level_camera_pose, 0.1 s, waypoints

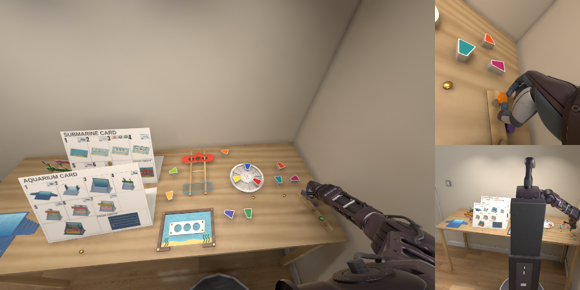R 439 729 375, 0 100 0, 35 0 94, 7, tips 14 24 91, 15 52 92, 6 37 57, -8 35 51, -18 34 46. Base. Camera 764, 0 72 70, 100 0 0
R610682344500600500535500594007t500500500i500500500m500500500r500500500l500500500 B500500500

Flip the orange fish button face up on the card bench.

R610687343500600500535500594004t499502499i501496499 B500500499
